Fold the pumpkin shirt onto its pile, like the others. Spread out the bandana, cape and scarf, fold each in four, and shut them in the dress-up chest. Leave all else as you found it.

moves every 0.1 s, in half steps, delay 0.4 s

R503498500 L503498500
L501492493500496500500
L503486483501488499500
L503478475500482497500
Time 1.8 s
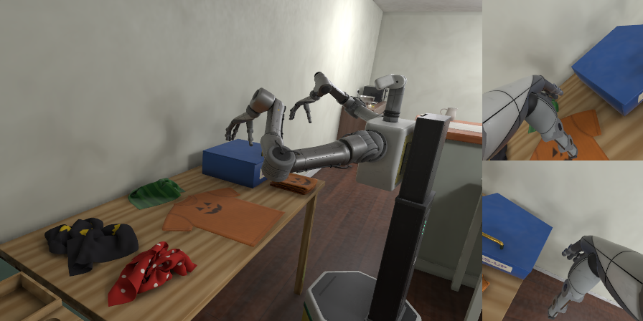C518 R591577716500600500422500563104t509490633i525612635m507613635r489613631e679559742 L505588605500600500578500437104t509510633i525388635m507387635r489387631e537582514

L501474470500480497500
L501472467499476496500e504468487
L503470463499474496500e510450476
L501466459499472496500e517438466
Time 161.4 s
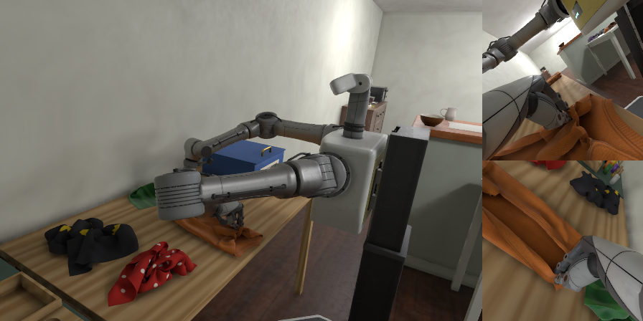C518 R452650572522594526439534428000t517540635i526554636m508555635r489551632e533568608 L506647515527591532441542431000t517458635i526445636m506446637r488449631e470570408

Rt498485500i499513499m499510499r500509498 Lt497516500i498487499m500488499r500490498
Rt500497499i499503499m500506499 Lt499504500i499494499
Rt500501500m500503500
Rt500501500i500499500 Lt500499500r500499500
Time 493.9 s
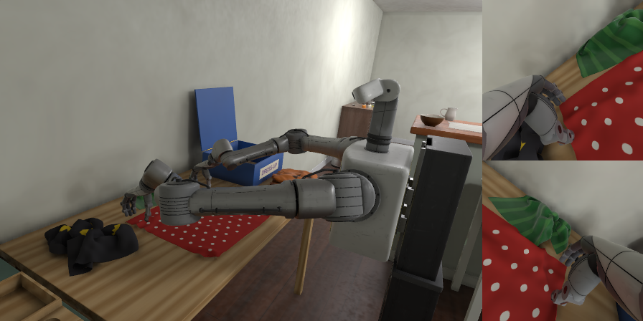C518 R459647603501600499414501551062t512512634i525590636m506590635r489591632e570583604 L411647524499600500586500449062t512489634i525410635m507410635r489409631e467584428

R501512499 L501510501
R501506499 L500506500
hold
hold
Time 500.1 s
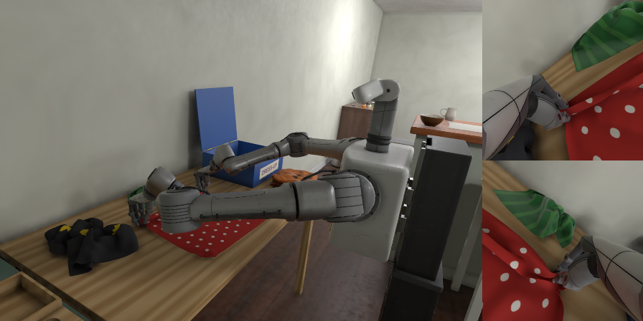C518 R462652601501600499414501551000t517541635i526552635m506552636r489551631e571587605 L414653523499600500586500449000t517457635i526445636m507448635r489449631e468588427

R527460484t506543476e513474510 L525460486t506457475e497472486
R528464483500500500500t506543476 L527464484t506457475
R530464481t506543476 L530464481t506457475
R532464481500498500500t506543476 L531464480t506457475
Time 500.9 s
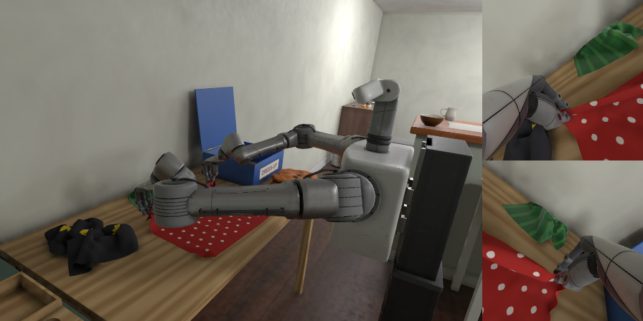C518 R471636595500600500414500552000t517541635i526552635m506552636r489551631e579578610 L423637518500600500586500448000t517457635i526445636m507448635r489449631e467579417

R541472476500498500500t506543476 L538474476499502499500t506457475
R541476476500498500500t506543476 L539476474t506457475
R542480477t506543476e521482507 L541478476499502499500t506457475e501480479
R542486477499498499500t506543476 L539484477t506457475
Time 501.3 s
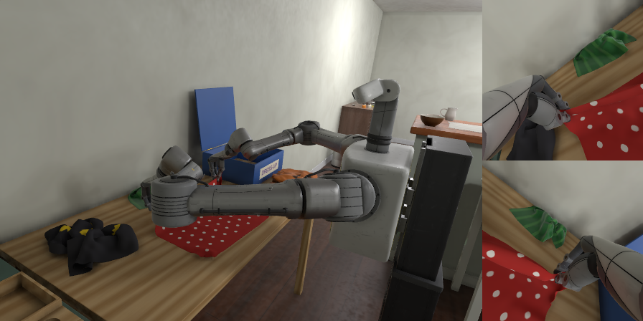C518 R479630591500600500414500551000t517541635i526552635m506552636r489551631e585574613 L430630513500600500585500447000t517457635i526445636m507448635r489449631e467575411

R541490476t506543476 L539490477500502500500t506457475
R541498476500498500500t506543476 L538498476t506457475
R539504474t506543476 L538504476500502500500t506457475
R539510477500498500500t506543476 L538510476500502500500t506457475
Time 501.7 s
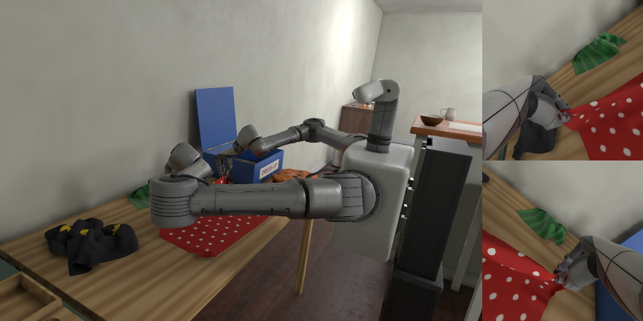C518 R487625586499600500413499550000t517541635i526552635m506552636r489551631e590570615 L438625508500600500585500447000t517457635i526445636m507448635r489449631e468571405

R539514477t506543476 L541514476500504500500t506457475
R541518476500498500500t506543476 L541518476t506457475
R541522476501498501500t506543476 L541522476501502501500t506457475
R541526476501498501500t506543476e516514504 L541526476t506457475
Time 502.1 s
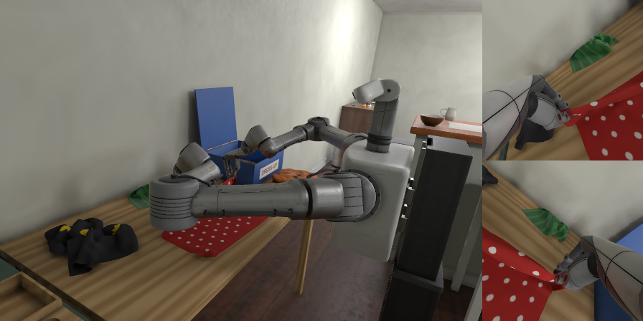C518 R496624581499600500413499549000t517541635i526552635m506552636r489551631e595570616 L446625504500600500584500446000t517457634i526445636m507448635r489449631e469571399

R541528476t506543476e506506503 L541526476501502501500t506457475e507514482
R539526477500498500500t506543476e517518503 L539526477t506457475
R539524477500496503500t506543476e520524503 L539526477t506457475
R539530477t506543476 L538530476500502500500t506457475
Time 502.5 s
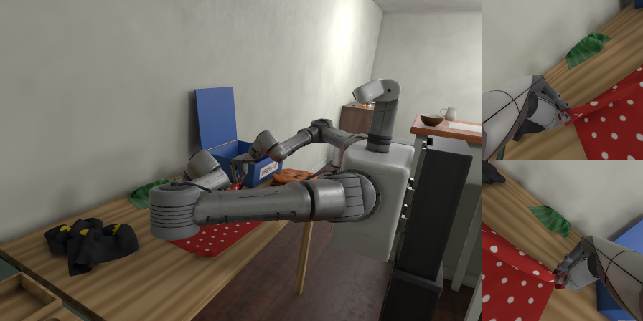C518 R504628577498600501412498547000t517541635i526552635m506552636r489551631e600572618 L454629499499600501583502444000t517457634i526445636m507448635r489449631e470573394

R537526477t506543476 L535524479t506457475
R537526477500498500500t506543476 L535526479501502501500t506457475
R535528479501498501500t506543476 L534528480501502501500t506457475
R532528481t506543476 L531528480t506457475
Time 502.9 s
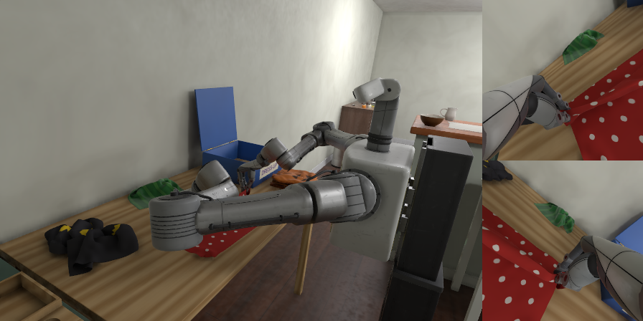C518 R512634572497600502411497546000t517541635i526552635m506552636r489551631e604576618 L462635494498600502582503443000t517457635i526445636m507448635r489449631e472577390

R527526479501498501500t506543476e508538497 L528524483500502500500t506457475
R513518470501494501500t506543476e510610482 L521520487t506457475
R511514483500496500500t506543476e534690455 L516514490t506457475
R517512503499502499500t506543476e542668452 L511508494t506457475
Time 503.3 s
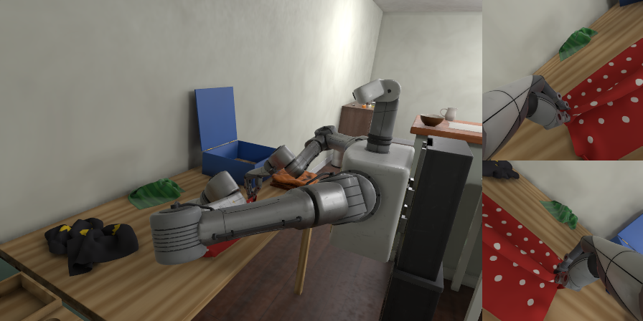C518 R519640567496600502411495545000t517541635i526552635m506552636r489551631e607581618 L469640490497600503582504442000t517457634i526445636m507448635r489449631e474582386

R516506513t506543476e527582470 L506502497t506457475
Rt506543476e506522491 Lt506457475
Rt506543476 Lt506457475
Rt506543476 Lt506457475
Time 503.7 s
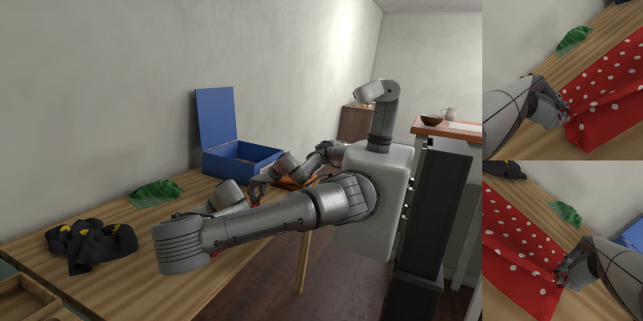C518 R523644563495600502409495542000t517542635i526552635m506552636r489551631e611603614 L474645487497600503581504442000t517457634i526445636m507448635r489449631e475586384

R501498499t506543476 Lt506457475
R501498499t506543476 Lt506457475
R496492501500502500500t506543476 L497492503t506457475
R489484506t506543476 L492484506t506457475
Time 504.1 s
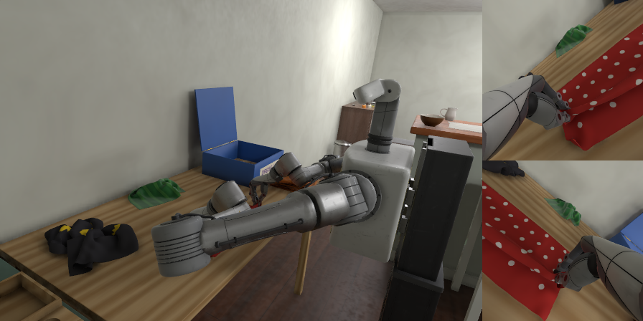C518 R525645564496600502410495543000t517542635i526552635m506552636r489551631e615613611 L474645487497600503581504442000t517457634i526445636m507448635r489449631e475586384

R482478510t506543476 L482476510501500501500t506457475e494478509
R477472514t506543476 L476470513t506457475
R472466517501502501500t506543476 L472464517t506457475
R468462519t506543476 L468462519499498501500t506457475
R463462520t506543476 L466462520t506457475
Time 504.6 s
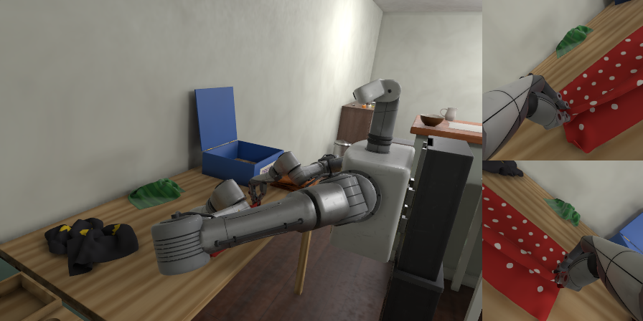C518 R523644565496600502410495544000t517542635i526552635m506552636r489551631e613613611 L473644487497600503581504442000t517457634i526445636m507448635r489449631e475585384

R462466521t506543476 L465464521501498501500t506457475
R462468521500502500500t506543476 L463466520t506457475
R463468520t506543476 L462468521t506457475
R462468521500502503500t506543476e473476502 L462468521t506457475
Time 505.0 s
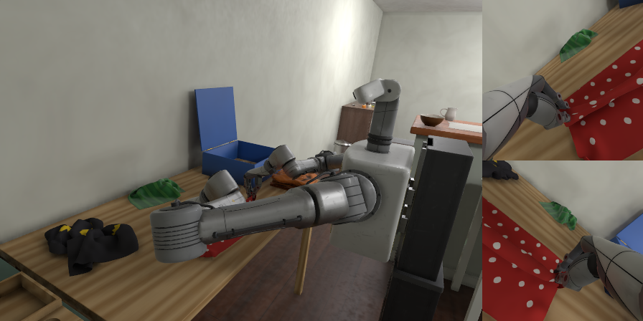C518 R517637568495600503411495545000t517542635i526552635m506552636r489551631e609609612 L467637491496600503581505442000t517457634i526445636m507448635r489449631e473579387

R461470523t506543476 L462470521501498501500t506457475
R461472526t506543476 L461472523t506457475e492482523
R459474524500502500500t506543476 L459474524t506457475
R461478523t506543476 L461476523t506457475
